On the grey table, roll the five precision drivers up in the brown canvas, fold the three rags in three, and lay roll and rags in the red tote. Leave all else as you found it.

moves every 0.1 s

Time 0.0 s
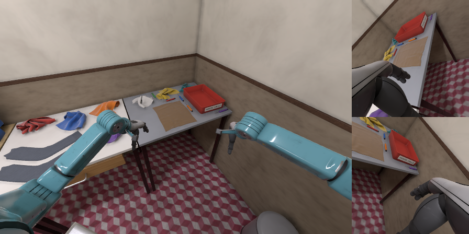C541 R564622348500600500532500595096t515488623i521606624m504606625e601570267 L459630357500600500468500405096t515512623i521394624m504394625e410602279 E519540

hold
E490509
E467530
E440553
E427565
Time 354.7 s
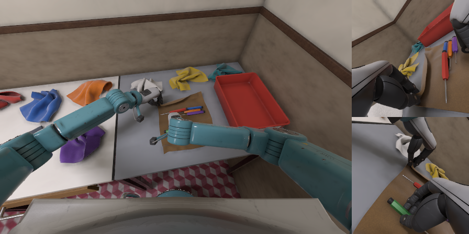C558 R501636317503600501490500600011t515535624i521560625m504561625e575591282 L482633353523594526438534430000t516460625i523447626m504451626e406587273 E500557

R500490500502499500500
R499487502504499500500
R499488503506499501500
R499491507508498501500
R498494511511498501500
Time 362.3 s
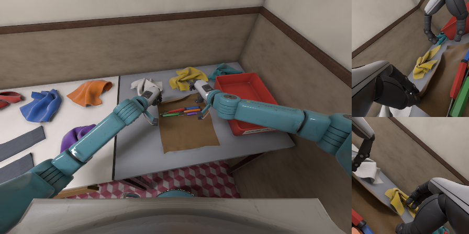C558 R524622357481589542469454583044t515518624i522576625m504576625e604574282 L482627351514591539469541414000t516461625i523447626m504451626e416602260 E500557

R497501517490502495500e486480522
R497503520488502495500i499499500m500499500
R497506520487502494500
R498508519487502494500t500502500m500500501
R498510514488501494500t500501500m500499500
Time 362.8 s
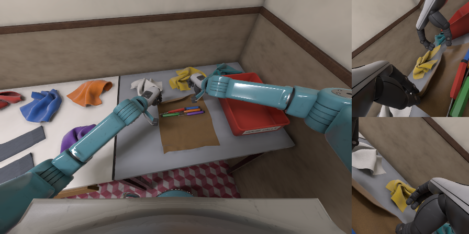C558 R523625367492597522469476592043t515518624i521575625m504576625e594565294 L482627351514591539469541414000t516461625i523447626m504451626e416602260 E500557

R498511509489501495500
R499513504491501497500i500499500
R500515502493500498500i501500500
R500515501495500498500t500501500i500499500
R500512500496500499500
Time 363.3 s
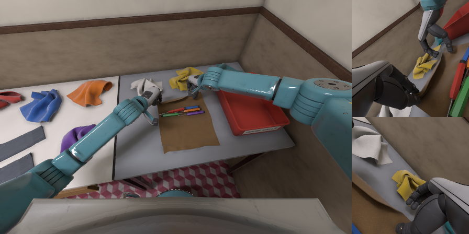C558 R523632369498600507468493595041t515519624i521575625m504575625e586563298 L482627351514591539469541414000t516461625i523447626m504451626e416602260 E500557

R499507500
hold
R500500500
hold
hold
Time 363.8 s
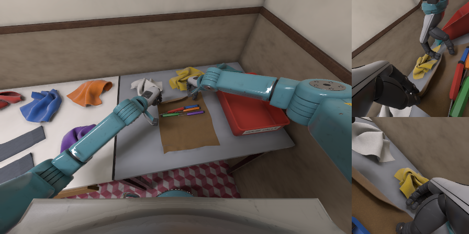C558 R523634369498600505468495595040t515519624i521574625m504575625e584564298 L482627351514591539469541414000t516461625i523447626m504451626e416602260 E500557

hold
hold
hold
hold
hold
